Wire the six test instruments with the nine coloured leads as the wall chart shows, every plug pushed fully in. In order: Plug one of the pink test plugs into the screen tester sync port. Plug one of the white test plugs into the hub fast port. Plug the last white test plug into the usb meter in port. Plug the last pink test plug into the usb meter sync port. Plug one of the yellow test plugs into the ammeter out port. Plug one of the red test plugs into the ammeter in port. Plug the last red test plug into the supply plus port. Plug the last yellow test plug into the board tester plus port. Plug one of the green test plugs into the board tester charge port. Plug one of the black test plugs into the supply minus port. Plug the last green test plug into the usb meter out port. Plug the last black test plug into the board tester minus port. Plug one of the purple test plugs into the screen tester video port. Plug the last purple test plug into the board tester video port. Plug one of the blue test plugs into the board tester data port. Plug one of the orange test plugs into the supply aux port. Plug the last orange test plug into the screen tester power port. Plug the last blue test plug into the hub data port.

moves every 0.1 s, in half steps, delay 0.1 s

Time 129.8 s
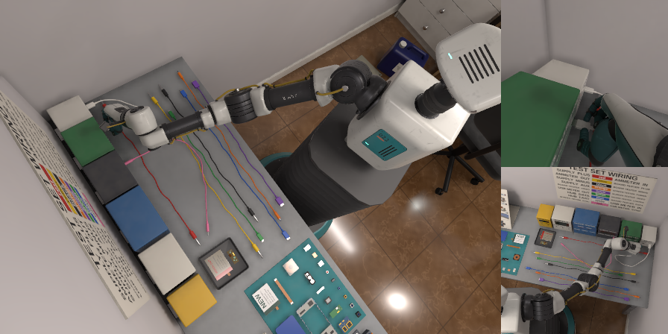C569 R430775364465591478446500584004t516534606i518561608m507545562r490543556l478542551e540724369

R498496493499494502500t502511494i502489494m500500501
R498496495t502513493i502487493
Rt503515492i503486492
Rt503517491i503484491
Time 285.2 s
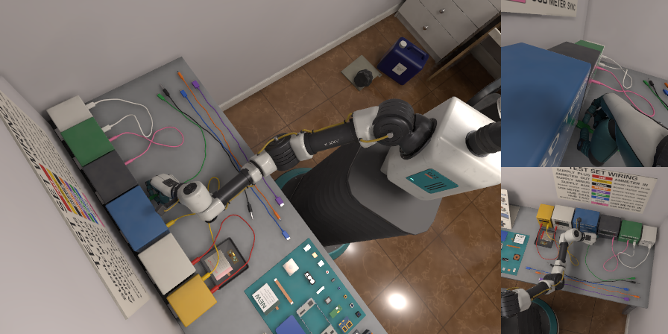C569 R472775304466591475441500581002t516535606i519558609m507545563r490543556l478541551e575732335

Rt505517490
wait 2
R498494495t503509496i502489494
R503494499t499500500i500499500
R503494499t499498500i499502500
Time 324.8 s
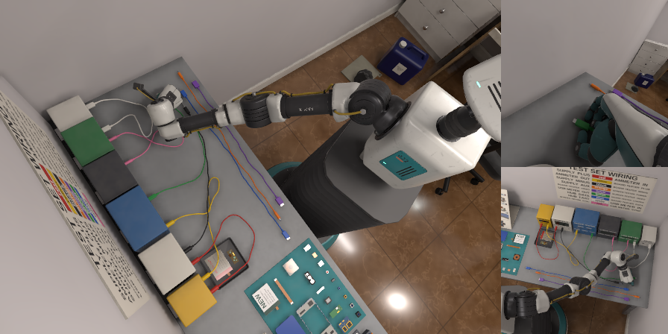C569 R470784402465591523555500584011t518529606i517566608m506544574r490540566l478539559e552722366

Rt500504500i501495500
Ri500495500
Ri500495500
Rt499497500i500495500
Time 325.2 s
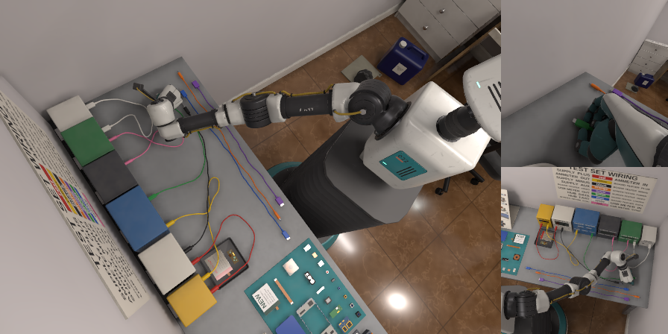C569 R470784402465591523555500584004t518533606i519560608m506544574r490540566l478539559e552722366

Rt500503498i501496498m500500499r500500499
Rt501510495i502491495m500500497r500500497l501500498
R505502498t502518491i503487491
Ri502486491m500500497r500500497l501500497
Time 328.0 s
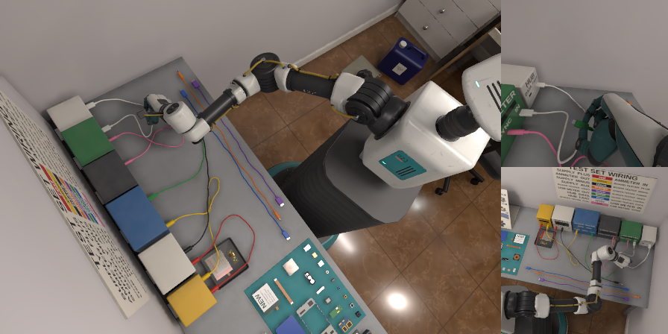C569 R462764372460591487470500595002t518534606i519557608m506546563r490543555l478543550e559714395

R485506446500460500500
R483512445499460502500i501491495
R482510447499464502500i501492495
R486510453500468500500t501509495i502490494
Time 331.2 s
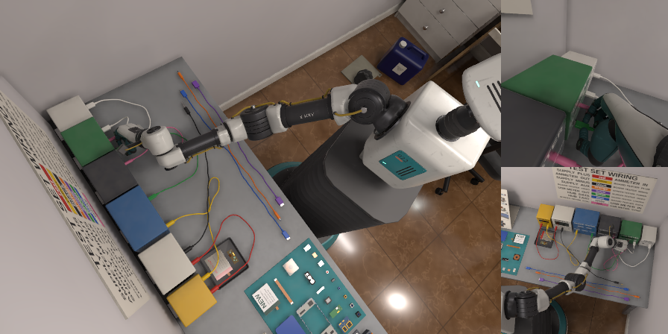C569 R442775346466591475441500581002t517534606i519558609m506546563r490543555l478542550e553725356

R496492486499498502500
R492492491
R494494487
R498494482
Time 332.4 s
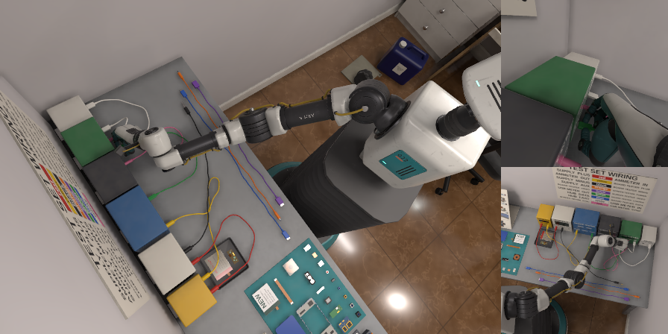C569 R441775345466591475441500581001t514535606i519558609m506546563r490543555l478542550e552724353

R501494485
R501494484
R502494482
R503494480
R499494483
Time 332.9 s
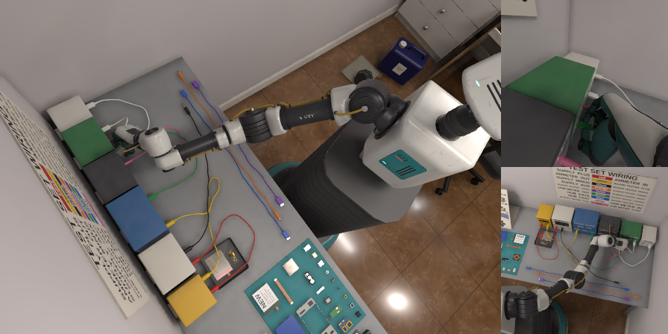C569 R441775345466591475441500581001t514535606i519558610m506546563r490543555l478542550e552724353

R496494486
R497494484
R498494480
hold
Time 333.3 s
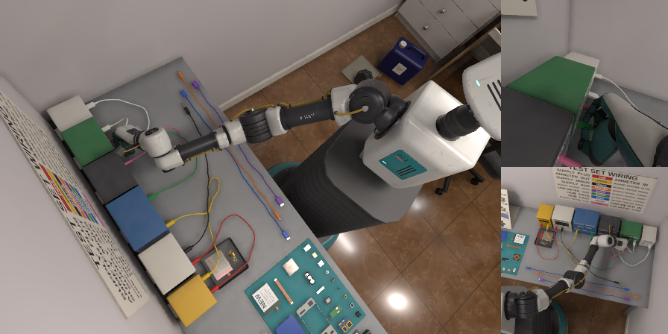C569 R441775345466591475441500581001t515536606i519559610m506546563r490543555l478542550e552724353

R496494482
hold
hold
hold
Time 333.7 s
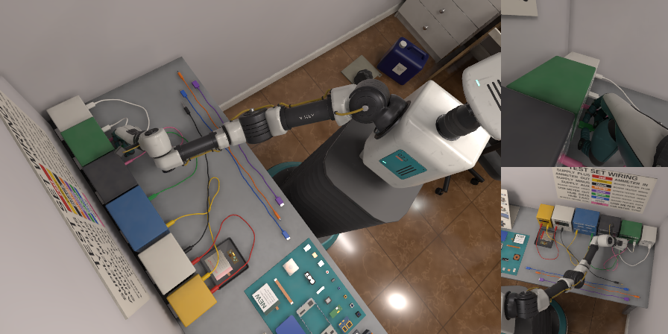C569 R441775344466591475441500581001t515536606i518559610m506546563r490543555l478542550e552724352

hold
hold
hold
R501494492t504516491i503482487m500499501r500499501l500500501
R503494497t503507496i501491493m500499505r500498504l500499503
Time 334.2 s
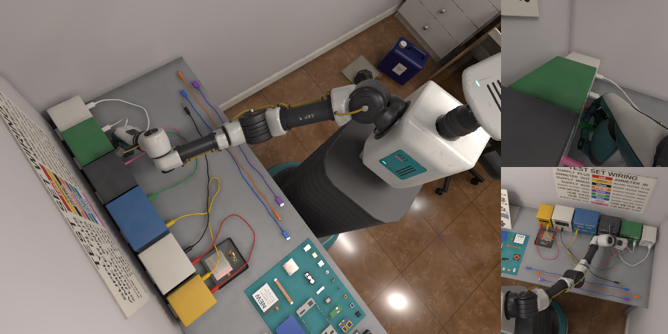C569 R441775344466591475441500581001t515536606i519559610m506546563r490543555l478542550e552724352

R503494499t502497500i499503497m500499508r500497508l501498507
Rt502493502i499507498m500501507r500499505l501498505
Rt501491502i499507499m500500503r500500503
R504496501t500494501m500500502r500500502l500500502
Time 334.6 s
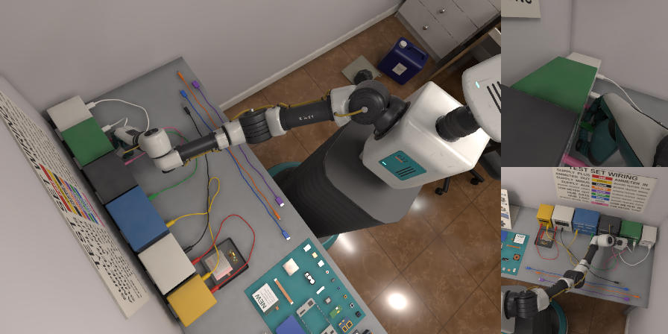C569 R440775343465590474440500580008t517531607i518563607m506545571r490541562l478539556e552724353

Rt500498499i500501500m500500502
Rt500501499m500499503r500500502
Rr500500502l501500502
hold
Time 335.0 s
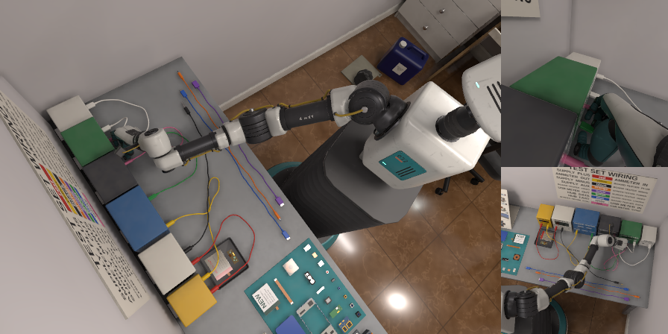C569 R441775344465590474440500580011t517528606i518566607m506544574r490541565l478539558e552724353

Ri500500501
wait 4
R506496502i499501500
hold
hold
hold
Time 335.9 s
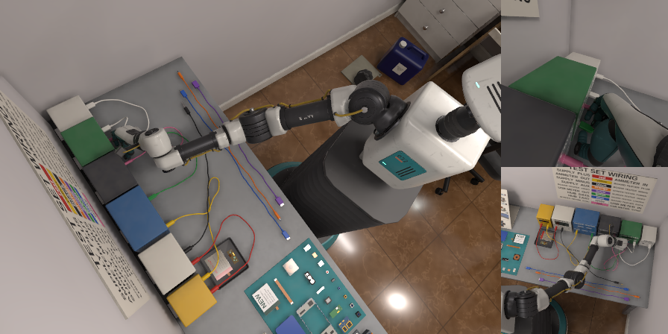C569 R441775344465590475440500580011t517529606i517565608m506543574r490541566l479539560e552724354

R507496504507500504500
R510496508515500511500
R514498509520500515500
R515498507518500515500
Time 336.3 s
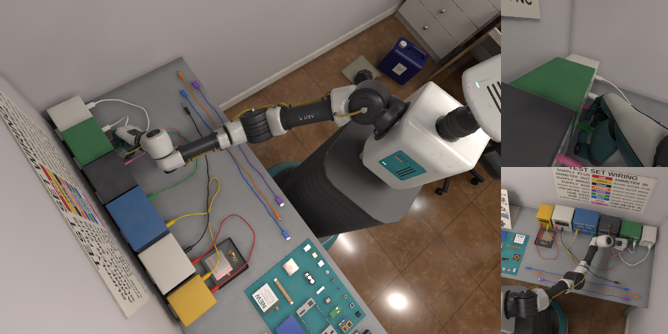C569 R441775345463590479441494580011t517529606i517566608m506543574r490541566l479539560e553726354

R511498504511500510500
hold
Ri500499500
hold
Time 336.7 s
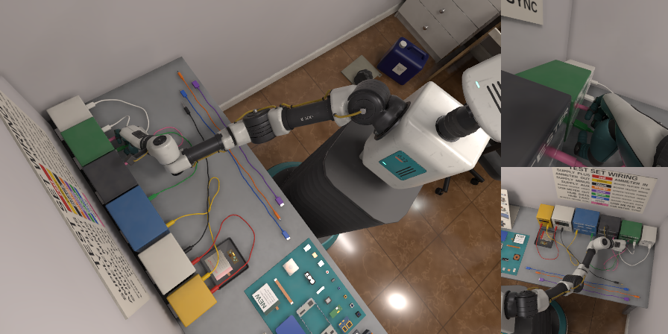C569 R443775346456589487441483579011t517529606i517566608m506543574r490541566l479539560e556729356

hold
R504500499t500502500i500498499
R505504498t501505499i501495498m500500498r500500499l500500498
R504504499t500504500i500495500m500500501r500500501l500499500
Rt500503501i500496501m500500501
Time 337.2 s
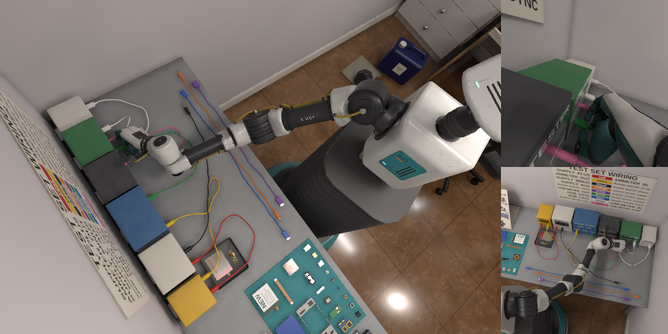C569 R443776346456589487441483579006t518532606i518562607m507543573r490541565l479539559e556729355

R502496501i501496501l500500501
Rt500502500i501495500
Rt500500499i500499499
Rt501507496i501492496m500500498r500500498l500500499
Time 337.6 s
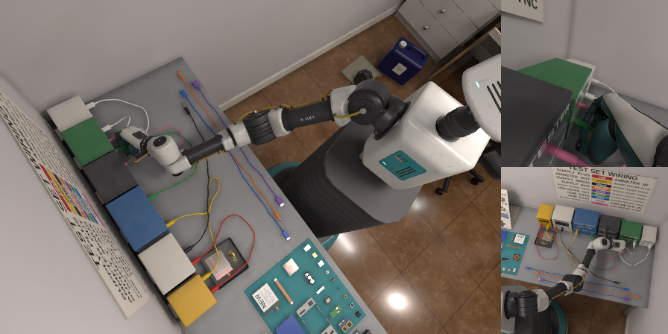C569 R443776346456589487441483579002t517533607i519559609m507543574r490541566l479539560e556729355

Rt502514492i503486491m500500497r500500497l501500497
Rt502518490i504482489m500500497
Rm500500497r500500497l501501497
Rm500500497r500500497
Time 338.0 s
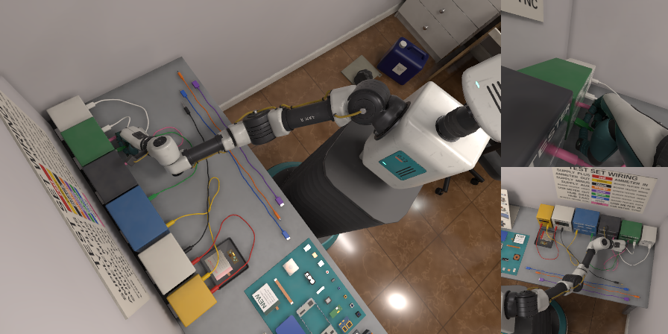C569 R443777346456589487441483579001t518535606i518557607m507544571r490541564l479539557e556729355

Rt502518490m500500497l500500498
Rm500500497r500500497l500500498
hold
R502494501499500497500i504482489m500500497r500500497l500501498
R502490501495500496500
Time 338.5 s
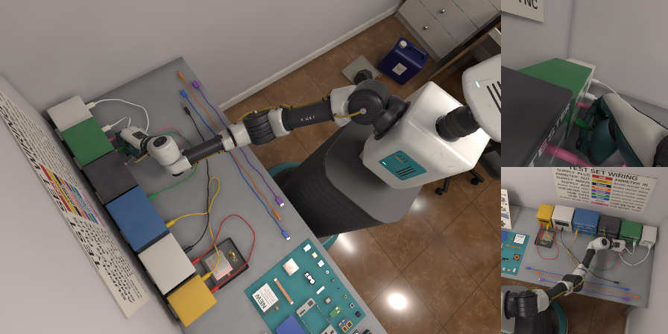C569 R443777346456589487441483579001t518535606i518557608m507544567r491541560l479540554e556729355

R502488501495500496500m500500497r499501498l500501498
R501488498
hold
R499492497t503519489i504482488m500501499r500501499l500501499
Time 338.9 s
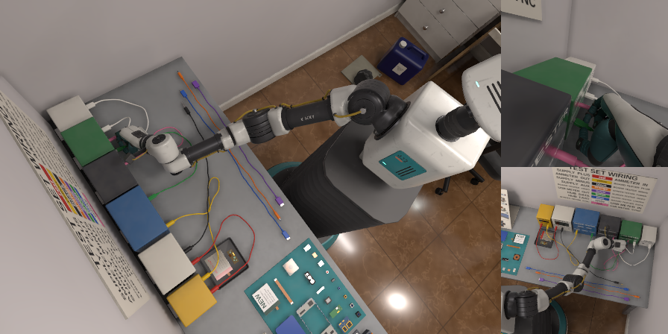C569 R443776346459590485441486580001t517535606i518557608m507544564r490541557l479541552e556728355

R499492496
R501492492
R499492489r500501499
R496492492
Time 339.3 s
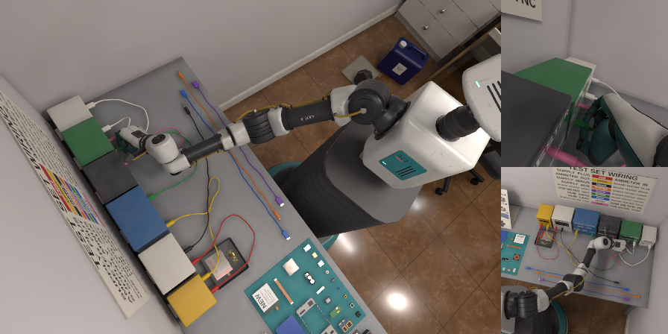C569 R443776346459590485441486580001t517535606i518557608m507545563r490542556l478542551e556728355

R497492490
R498492487
hold
R495492490
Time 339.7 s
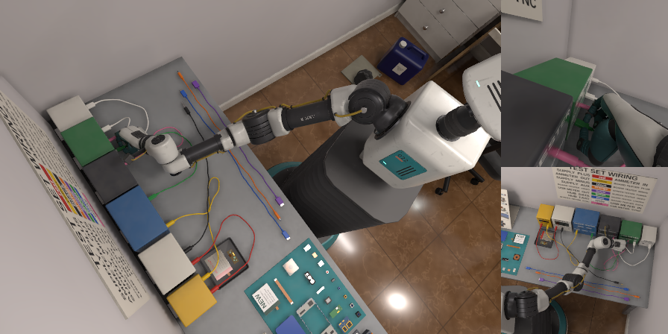C569 R443776346459590485441486580001t517535606i518557608m507545563r490543556l478542551e555728354

R493492489
R495492484
hold
R492492487
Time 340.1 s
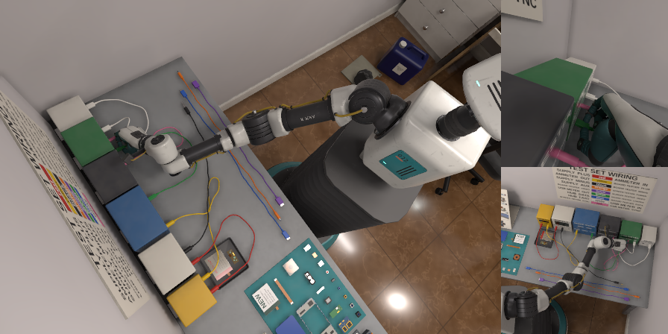C569 R442776345459590485442486580001t516535606i518557608m507545563r490543556l478542551e555728353

hold
R493492483
hold
hold
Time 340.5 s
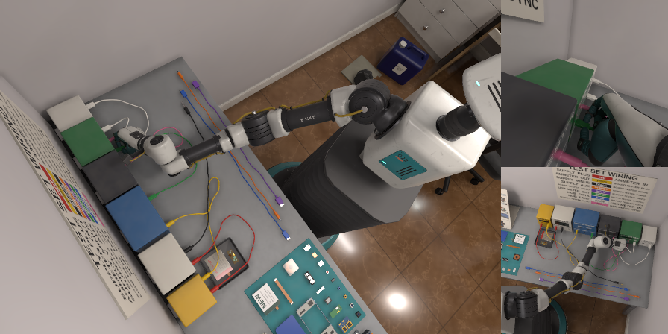C569 R442775345459590485442486580001t516535606i518558609m507545563r490543556l478542551e554727352

R496494486
hold
hold
R501496492
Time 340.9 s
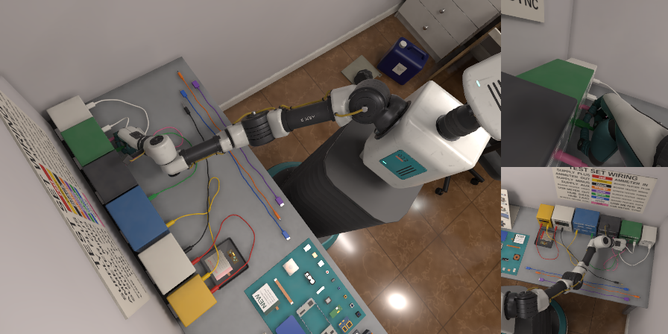C569 R441775345459590485442486580001t515535606i518558609m507545563r490543556l478542551e554727352

R503496497t504513492i503486491m500500502r500499502l500499501
R505496498t503503498i501497496m500499507r500498506l501499503
Rt502496501i500505499m500499507l501498507
R504496495t501495502i499505500m500500506l500499504
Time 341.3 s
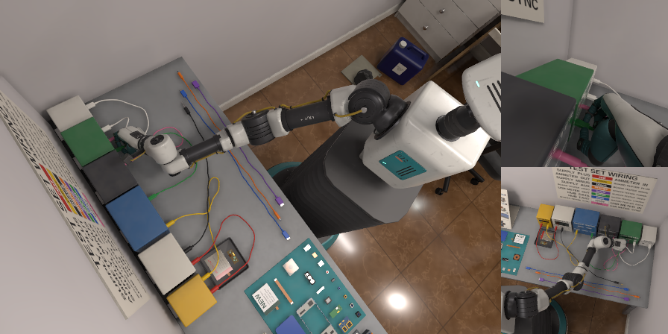C569 R442775345458590485441486580001t516535606i518558608m507544566r490541558l478541552e555728354

Rt500494502i499505500m500500506r500500502
Rt500498500r500500502l500500502
Ri500501500m500500502r500500502
Ri500499500r500500502
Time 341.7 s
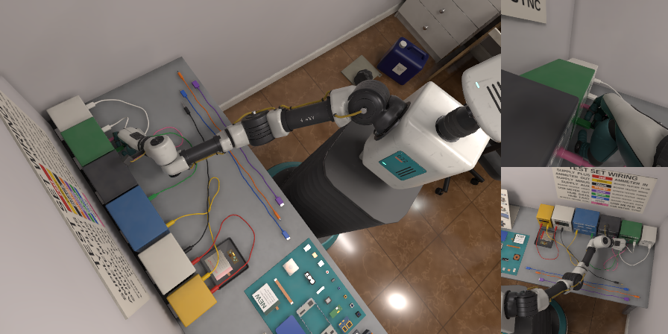C569 R442775344458590484441486580009t517530607i518564608m507543574r490541563l478540557e555728353

Rr500500502l500500501
Rr500500502
R510486508498500499500i500499500
R520468515497500497500l501499501
R533458526491502495500
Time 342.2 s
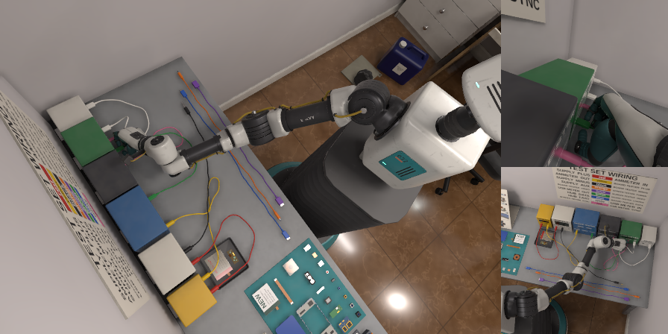C569 R442775345459590484441487580008t518530607i518564608m507544574r490541566l478540559e555728354

R544460532484506490500
R549470531483514488500
R543476527489522490500
R538484524494530494500t500496500i500504500
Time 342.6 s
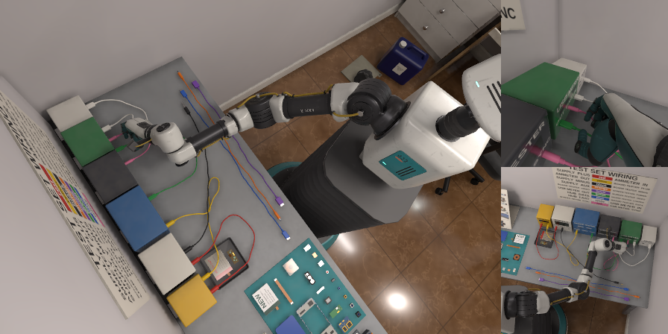C569 R450768350462590479444496583007t518531607i518563608m507544574r490541566l479539560e558727370

R533488520499532497500
R525490515500526500500
R515492507500514500500
Rm499500500
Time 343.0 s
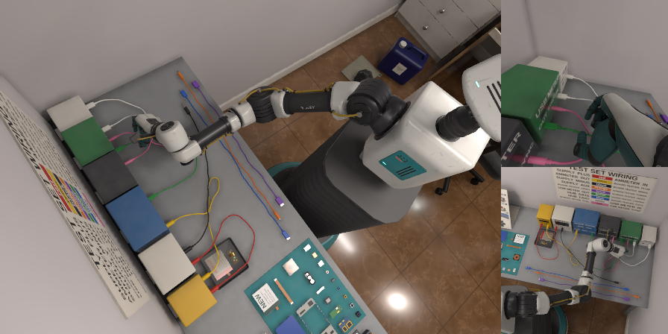C569 R456766354461590484461500592013t518527607i518567608m507544574r490541566l479539560e558727374

hold
R502496501
hold
hold
B499504496
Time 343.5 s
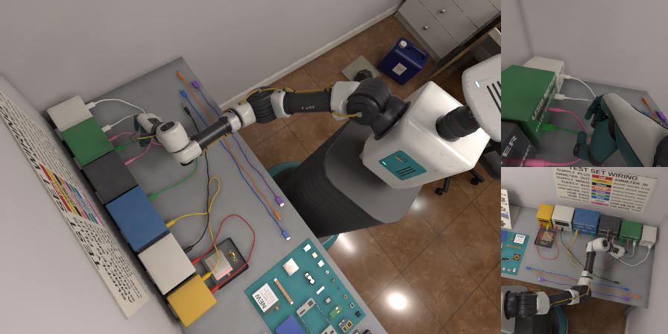C569 R456766355460591484463500593013t518527607i518567608m506543574r490541566l479539560e558727374

B496515486
B493529473
B491538464
B490539463
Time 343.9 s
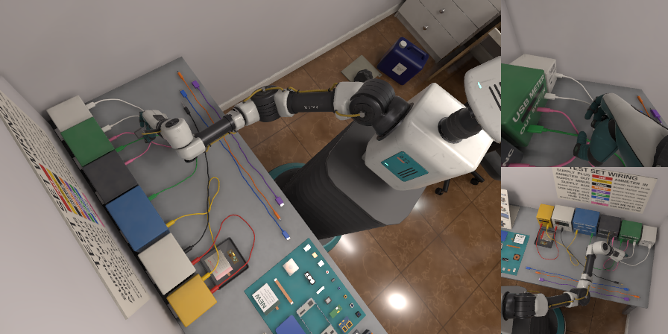C569 R462767361460591486467500594013t518527607i518567608m506544574r490541566l479539560e567727375

B492532470
B496518483
hold
hold
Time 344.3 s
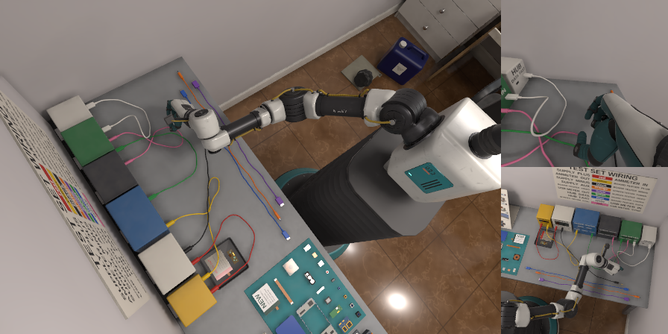C569 R481764371458590490475500597013t518527607i518567608m506543574r490541566l479539560e583727377

hold
hold
hold
hold
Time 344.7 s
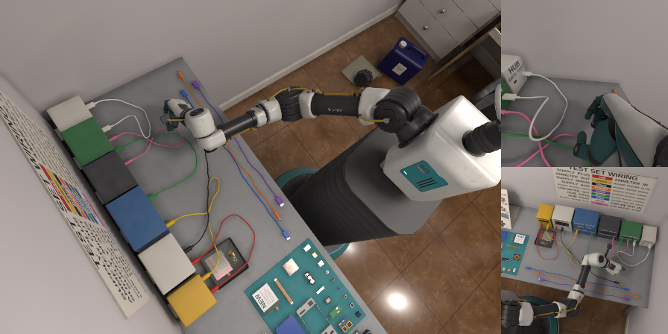C569 R478767372459591489476500597013t518527607i518567608m506544574r490541566l479539560e583727377

hold
hold
hold
hold
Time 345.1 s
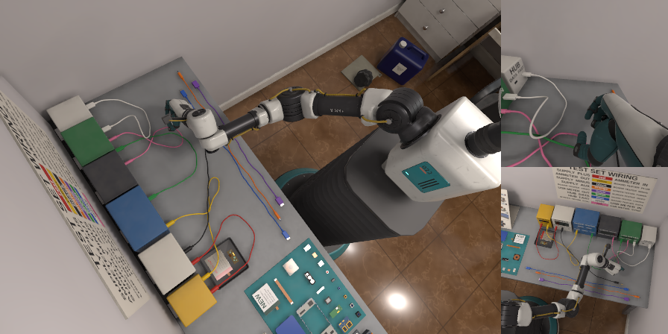C569 R479766371459591490476500597013t518527607i518567608m506544574r490541566l479539560e583727377

R506496501500502500500
R516496509500514500500
R529498518500528500500
R536500524500536500500
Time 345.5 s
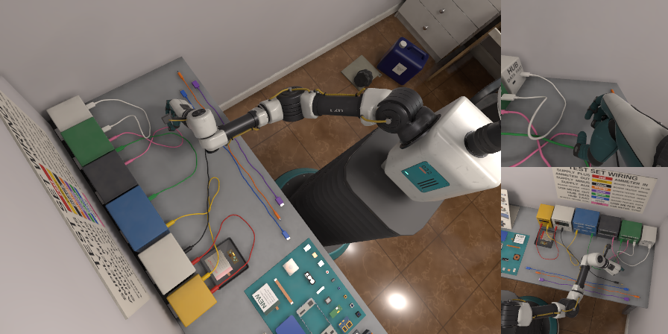C569 R480766372459591491479500598013t518527607i518567608m506544574r490541566l479539560e583727377

R538502526500538500500
R538502526500538500500
R538504526500538500500
R536506524500538500500
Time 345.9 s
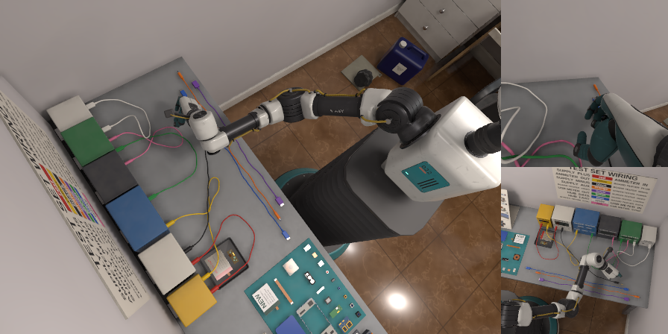C569 R487767377457590501504500600013t518527607i518567608m506544574r490541566l479539560e584728376

R536510524500538498500
R536518524500538498500
R538528526500538500500
R534532523500534500500
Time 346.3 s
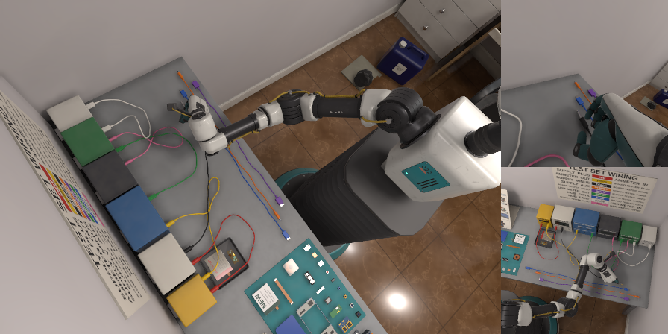C569 R494770383460591512530500595013t518527607i518567608m506543574r490541566l479539560e584729374

R531532520500530500500
R520520512500520500500
hold
hold
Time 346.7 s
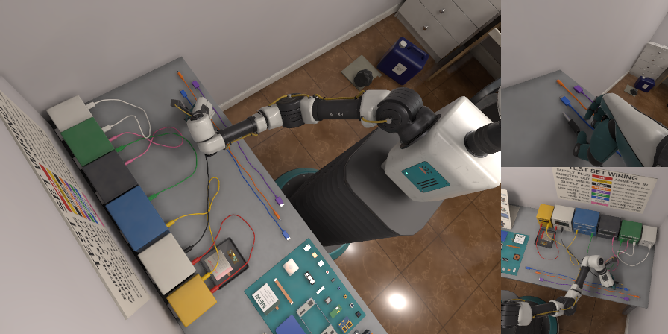C569 R499776387463591520548501588013t518527607i518567608m506544574r490541566l479539560e584730372

R502496500
hold
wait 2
R493502505500504500500t500502499i500498499
R484508511500508500500t500505498i500496498m501500498r500500498l500500498
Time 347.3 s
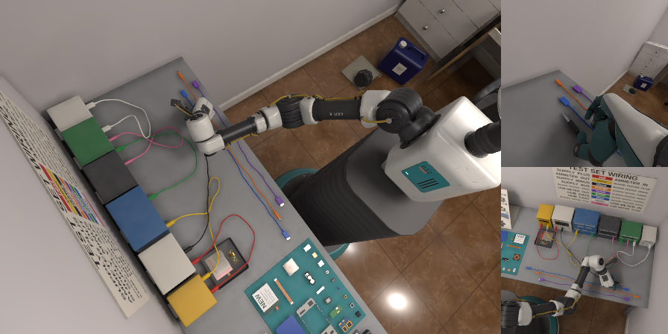C569 R499777387463591521549500587013t518527607i518567608m506543574r490541566l479539560e584730372

R479514514502512500500t500502499i500498499m501500500r500499500l500501500
R481516513502512500500t500503499i500497499m500500499r500500498l500500499
R491518506t500498501i500501501m500500502r500500501l500500501
R498518502m500500501
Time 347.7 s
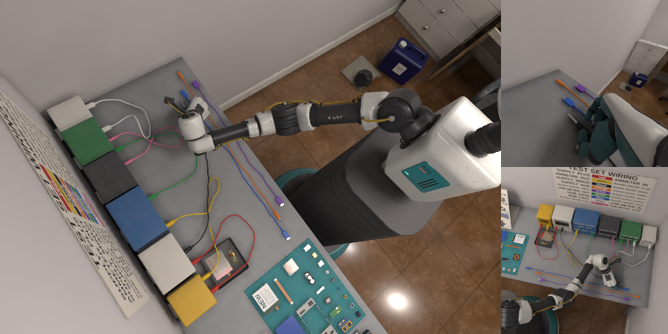C569 R495780390465591524556500583008t518531605i518564606m506543573r490540565l479539559e578728363

R495514495
R486506487
R490502488
R497504493
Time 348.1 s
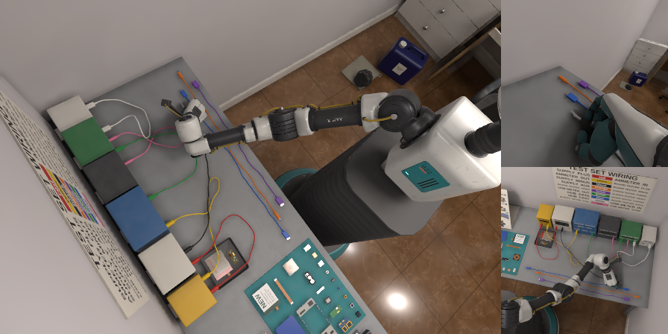C569 R493784389465591524556500583011t518528606i518565607m507543574r490540566l479539559e575726357

hold
R504498501
hold
Rt500504501i500496501
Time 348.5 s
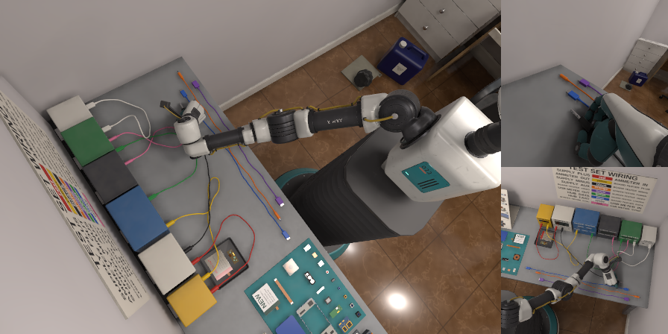C569 R492784388465590524556500583011t518528606i518565607m507543574r490540566l479539559e574724354

hold
Rt500504500i501495500
Ri501495500
Rt499502500i500495500
